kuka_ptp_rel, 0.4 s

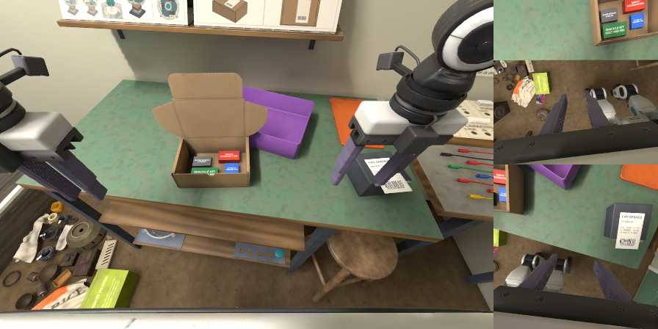R joints 106 58 -95 123 102 -93 65, 370 -230 188, 0 0 -100, 0 -100 0, 84. L joints 82 73 -63 130 100 -106 58, 330 302 200, 0 0 -100, 1 -100 0, 39. Torso joints 353. Base. Head 0 52. Camera 146 0 516, 62 0 -78, 0 -100 0

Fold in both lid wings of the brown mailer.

R: PTP_REL {A1 -0.94, A2 -0.28, A3 0.62, A4 -1.06, A5 -1.10, A6 1.70, A7 -4.21}
L: PTP_REL {A1 0.01, A2 -2.42, A3 -0.24, A4 -2.71, A5 -0.97, A6 -0.92, A7 -3.94}
